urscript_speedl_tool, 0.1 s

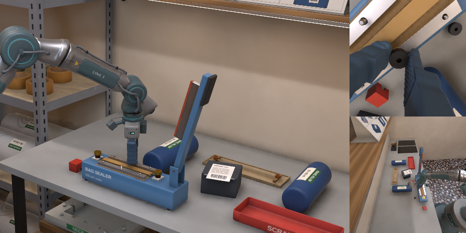R -109 759 1664, 0 99 12, -2 -12 99, 23. Base. Camera 854, 1 34 94, 100 -4 0

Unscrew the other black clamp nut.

speedl(in_tool([0.026, -0.001, 0.000, 0.03, 0.30, -2.12]), a=5)
rq_move(254)
set_base([0.000, 0.000, 0.00])
